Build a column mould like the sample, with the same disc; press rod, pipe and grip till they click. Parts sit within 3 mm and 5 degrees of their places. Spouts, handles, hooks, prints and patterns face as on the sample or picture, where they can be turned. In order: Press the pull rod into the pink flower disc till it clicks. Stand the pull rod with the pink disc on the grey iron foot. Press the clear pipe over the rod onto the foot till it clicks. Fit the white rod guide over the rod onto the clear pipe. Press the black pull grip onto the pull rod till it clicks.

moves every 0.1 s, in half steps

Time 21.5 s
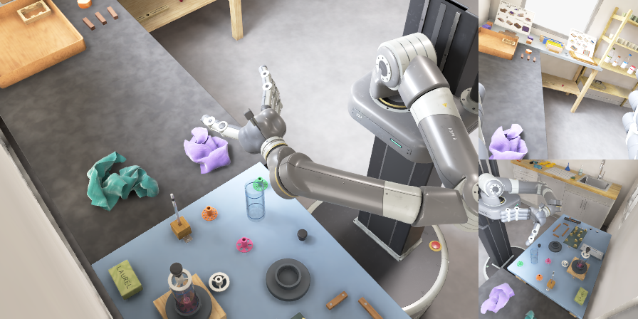C552 R486743485456507590584468543152t500408676i530590678m500590678r470590678e613754413

hold
Ri500503499r500503499
Ri500513494r500513494
Ri500520490r500520490
Ri500528483r500528483
Ri500522485r500522485
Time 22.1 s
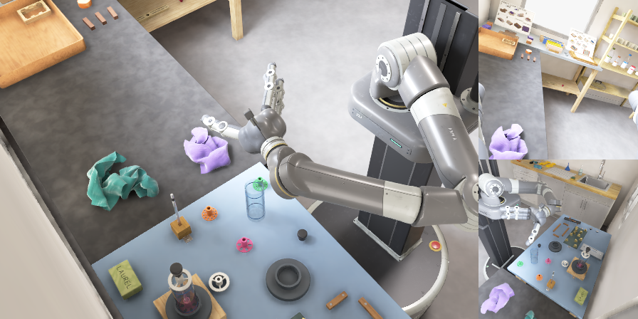C552 R486743485456507590584468543152t500407676i530615665m500590678r470615665e613754413

Ri500512491r500512491
Ri500506495r500506495
Ri500503497r500503497
hold
Ri500503498r500503498 B496500500
Ri500504496r500504496 B484500500
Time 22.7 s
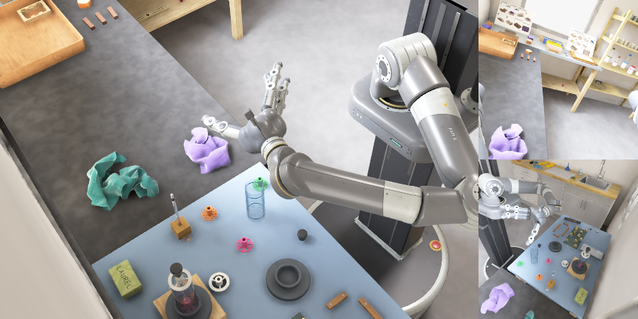C552 R487743486456507590584468543152t500407676i530623659m500590678r470623659e614754414

Ri500503497r500503497 B469500500
B457500501
B449500501
B445500501
B445500501
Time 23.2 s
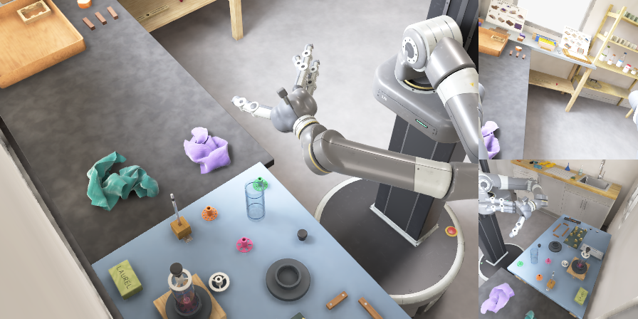C552 R507743503456507590584468544152t500407676i530625656m500590678r470625656e632754429

B451500501
B461500501
B474500500
B488500500
hold
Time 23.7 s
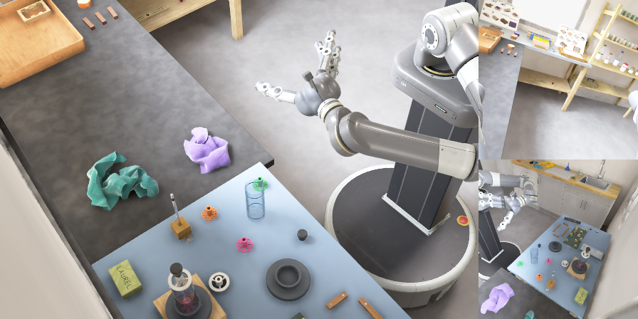C552 R520743513456507589584468544152t500407676i530625656m500590678r470625656e647754441

hold
hold
hold
hold
hold
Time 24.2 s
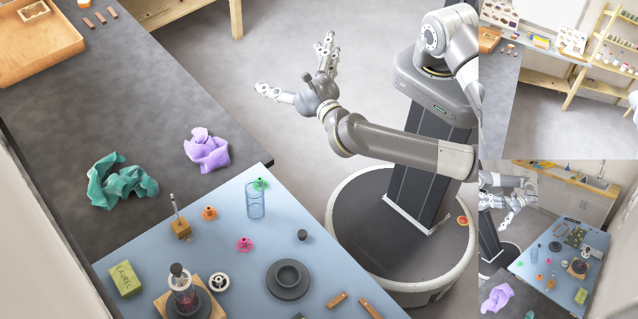C552 R519743512456507590584468544152t500407676i530625656m500590678r470625656e647754441

R484508488497494498500t500507500m500493500
R467516474495488493500t500512500m500488500
R453524460493480489500t500511500m500489500
R440528450492472488500t500509499m500490499
R439528449488468486500t500507499m500489499
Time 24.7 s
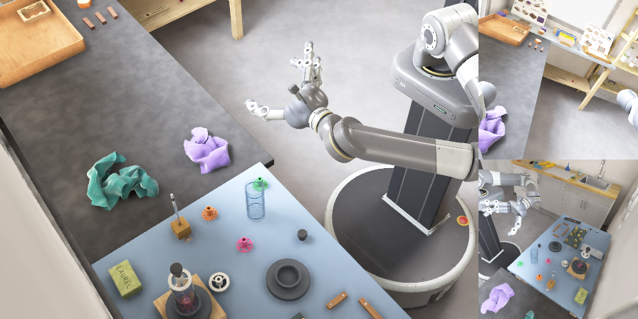C552 R507749502442516580572465559131t500421676i530625656m500575678r470625656e645749439

R442528451487466484500t500507500m500489500
R445526454488466486500t500507500m500488500
R448526456488466486500t500507500m500487500
R448526459488464483500t500507500m500488500
R449524462488464483500t500508499m500488500
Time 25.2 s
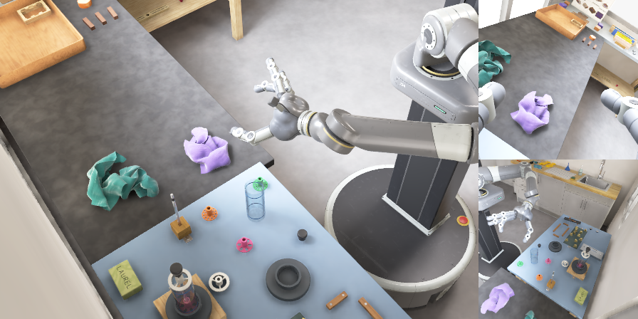C552 R491757489425534556544464582102t500431676i530625656m500556678r470625656e642728438

R450522463487466484500t500508499m500488500
R452522461487466484500t500509500m500488500
R455522464488468486500t500509500m500488500
R457522468488470486500t500510500m500488500
R457520468488470486500t500510500m500488500
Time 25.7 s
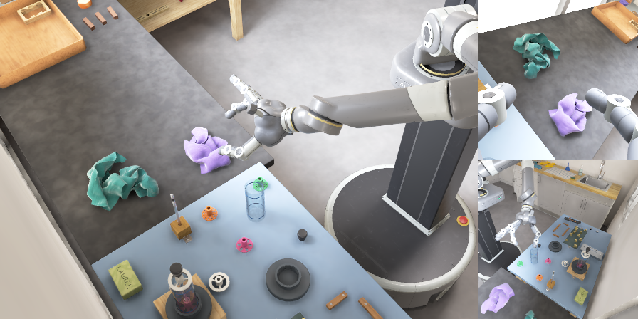C552 R478764479418550529514469594072t500443676i530625656m500539678r470625656e627694444

R457520468488470486500t500510500m500488500
R457520468490470487500t500512500m500495500
R458520466489472488500t500512500m500495500
R459520468489472488500t500512500m500496500
R462518470490474487500t500512500e406440589
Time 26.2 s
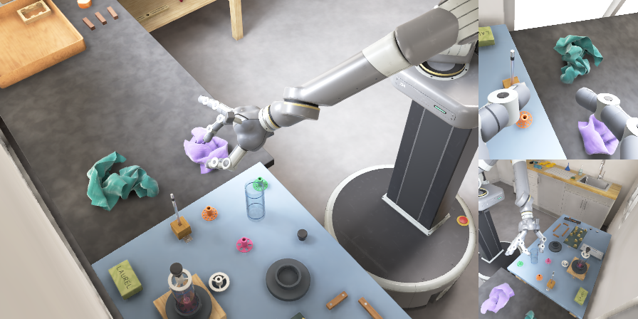C552 R466770470420560503486477596046t500459676i530625656m500528678r470625656e601668465

R466516473490478490500t500512500m500498500
R467520474492478491500t500502499i500499501m500496499r500499501
R467520474493478489500t500509497i500495504m500484495r500495504
R466520475493480489500t500502500i500500501m500499500r500500501e424488573
R467522477492482491500t500509499i500497502m500492498r500497502e428498568
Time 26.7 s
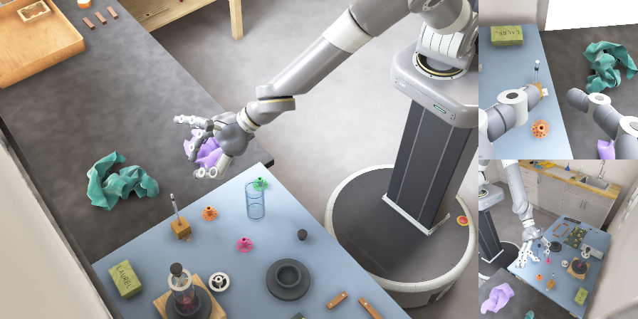C552 R457776462427567485467485593028t500469675i530622659m500520676r470622659e580662483

R469526475492482491500t500502501i500503498m500509502r500503498e425504571
R466530475492480491500m500507502e423512571
R465536477492480491500e420522572
R468536479493484492500
R477530487495490493500m500501500
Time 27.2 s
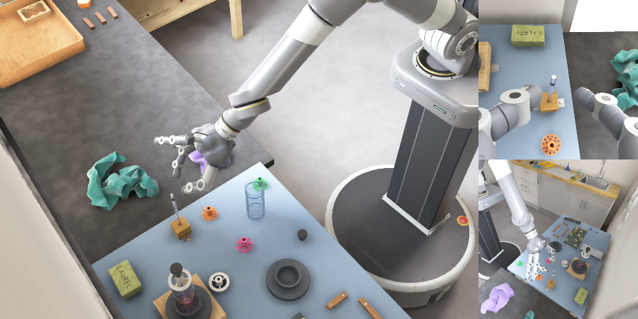C552 R447784455435570470453494588033t500471675i530624657m500527678r470624657e561667500

R488522493497494498500
hold
R501504498
hold
hold
